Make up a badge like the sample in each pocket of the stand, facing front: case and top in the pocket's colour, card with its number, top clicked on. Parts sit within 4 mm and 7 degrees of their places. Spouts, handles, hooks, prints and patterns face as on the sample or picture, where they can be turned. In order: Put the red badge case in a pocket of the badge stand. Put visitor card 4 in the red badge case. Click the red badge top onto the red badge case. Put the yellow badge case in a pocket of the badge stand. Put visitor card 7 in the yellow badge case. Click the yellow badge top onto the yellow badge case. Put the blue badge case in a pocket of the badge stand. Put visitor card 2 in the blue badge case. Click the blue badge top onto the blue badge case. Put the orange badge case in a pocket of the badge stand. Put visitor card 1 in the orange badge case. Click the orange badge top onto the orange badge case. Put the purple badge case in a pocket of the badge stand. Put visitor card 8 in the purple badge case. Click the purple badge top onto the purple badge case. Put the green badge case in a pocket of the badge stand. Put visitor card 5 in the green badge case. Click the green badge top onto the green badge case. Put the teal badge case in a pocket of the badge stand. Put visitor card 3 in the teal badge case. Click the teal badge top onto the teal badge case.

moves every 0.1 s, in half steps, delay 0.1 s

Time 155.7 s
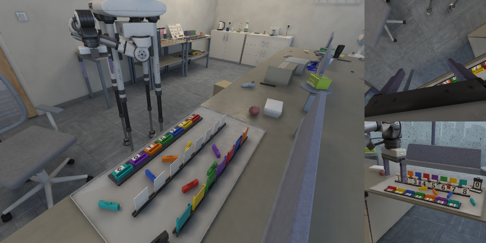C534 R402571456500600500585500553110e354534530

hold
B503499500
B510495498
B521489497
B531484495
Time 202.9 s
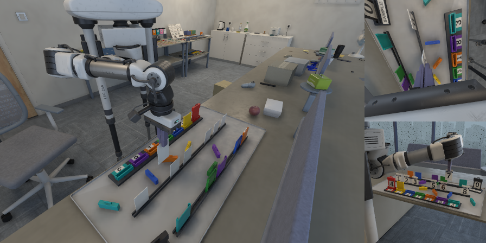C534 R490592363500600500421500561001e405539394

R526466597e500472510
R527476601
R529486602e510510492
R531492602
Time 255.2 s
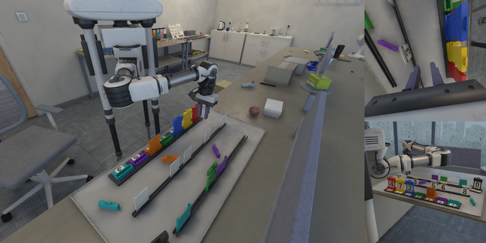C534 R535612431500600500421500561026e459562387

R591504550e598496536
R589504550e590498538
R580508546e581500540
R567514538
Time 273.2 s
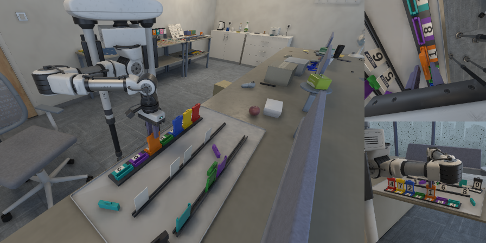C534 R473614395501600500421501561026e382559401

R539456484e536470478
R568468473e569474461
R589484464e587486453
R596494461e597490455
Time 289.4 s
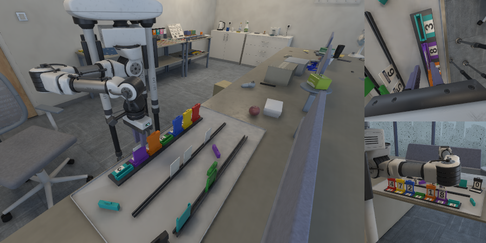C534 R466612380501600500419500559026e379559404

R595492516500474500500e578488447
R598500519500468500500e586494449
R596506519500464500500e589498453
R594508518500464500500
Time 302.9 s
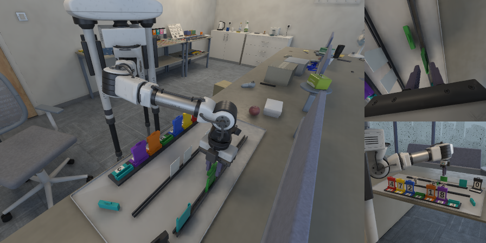C534 R532619350500600500579500439026e449553386

R501524502
R500530502
R500528500
R500520500500500500480
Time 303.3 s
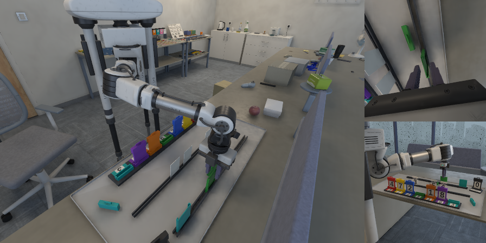C534 R532625351500600500579500439026e449556386

R500512500
R500506500
hold
R500502500
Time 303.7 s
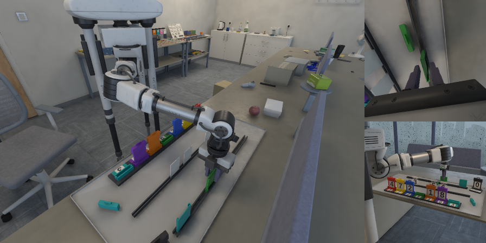C534 R532627350500600500579500439019e450557386

hold
hold
hold
R500500500500498500497
hold
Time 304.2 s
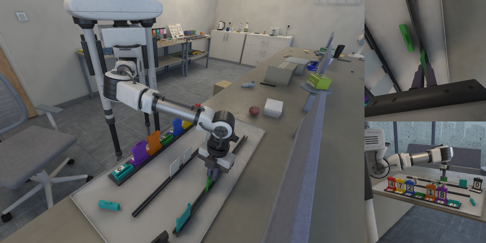C534 R532627350500600500580500440007e450557386

R500500500500500500500
hold
R500494500
R500484500
R500464502500498500500
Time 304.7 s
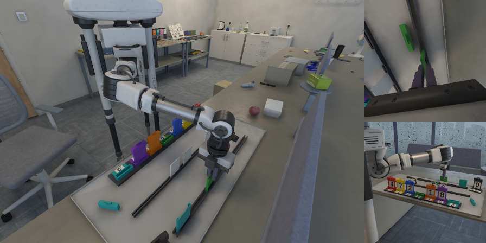C534 R532626350500600500580500440007e449557386

R497444505500492500500e495468503
R489432514500476500500e481460504
R479430526500452500500e469460503
R473440535502436500500e458468502
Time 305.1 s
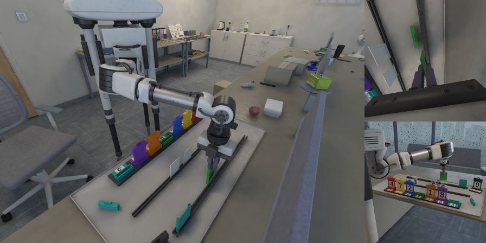C534 R530612354500600500590500456007e445549386

R470456538502428500500e456478502
R470468540502424500500e459486500
R469474542500424500500e459490500
R469480544500424500500e461492501
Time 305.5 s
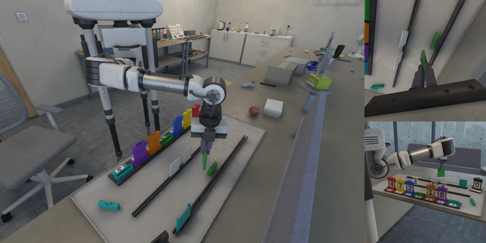C534 R523604362500600500599500511007e436545387

R467484544502424500500e458496502
R467486544502424500500e458498502
R467490546502424500500e460502503
R467492546502424500500e460504503
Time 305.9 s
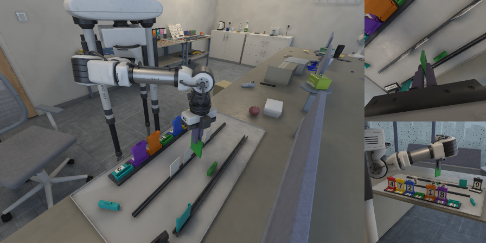C534 R516601372500600500577500564007e426544387

R467494546502424500500e462508503
R467496546500424500500e462510503
R467500546500424500500e464512504
R467500546502426500500e464512504
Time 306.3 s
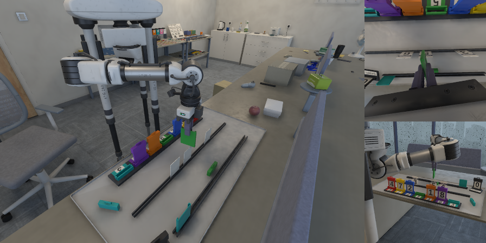C534 R508600382500600499530500595007e418546388

R467502546502426500500e466514504
R467504546500424500500e468516505
R467508546500424500500e468520505
R466510547502424500500e468522505
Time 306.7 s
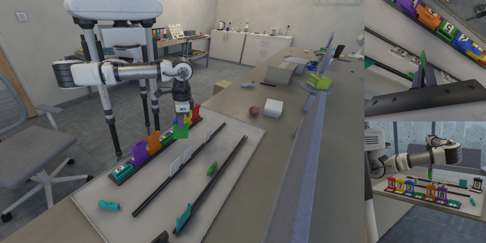C534 R501601392500600500474501597007e410550389

R464512547502424500500e472524506
R461518552500428500500e463526508
R455528561500434500500e458526511
R455542561502452500500
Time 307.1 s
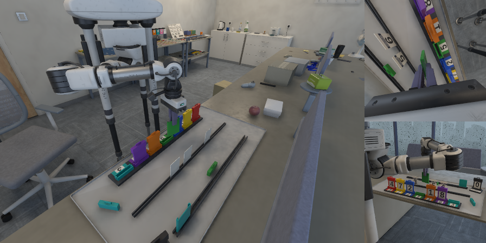C534 R492606404500600499428501569007e402556391

R461554552502476500500
R475554535
R490540516
R497524503
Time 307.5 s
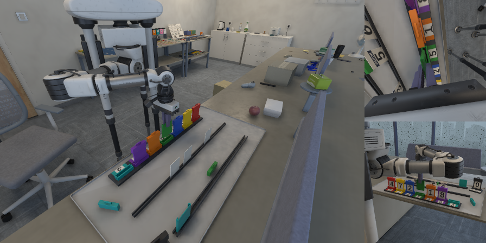C534 R486616412500600500421500561007e398562392

R500510500
hold
hold
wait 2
R500508500
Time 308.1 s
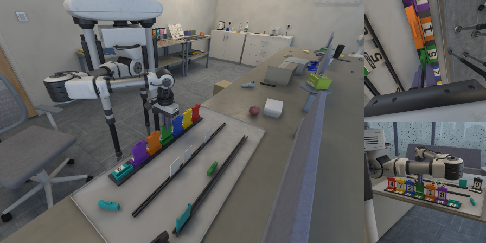C534 R486618412500600500421500561007e398563392

R500518500498498500500
R500524500
R498524500
R498522500e496504501
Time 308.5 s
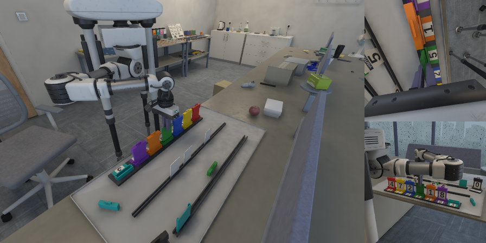C534 R486621412500600500420500560007e397565392

R500520500
hold
R500504500
R500502500
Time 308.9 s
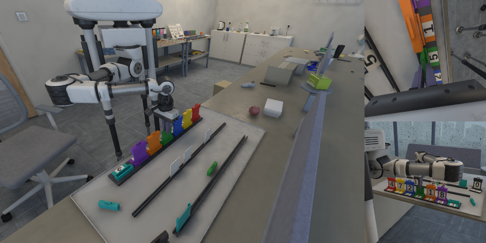C534 R486625411500600499420501560007e397566392

hold
R500502500500500500519
hold
hold
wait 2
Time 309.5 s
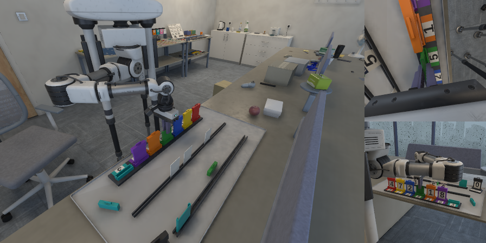C534 R486625411501600500420501560021e397566392

hold
R500498500
R500490500
R500478500
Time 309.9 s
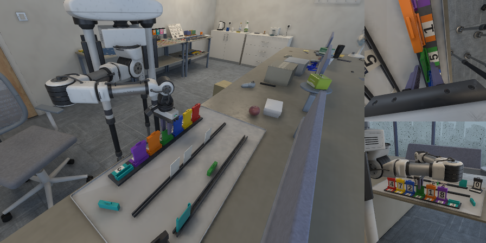C534 R486624412500600500420501560026e397565392

R503464495
R509456488
R527460465
R544470443e534480486
